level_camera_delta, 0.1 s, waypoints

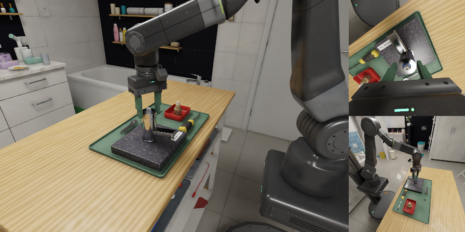R -76 280 559, 0 100 0, -79 0 -62, 55. Base. Camera 419, 1 47 88, 100 -3 0

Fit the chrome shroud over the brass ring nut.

R500489500499500500500 B500500500
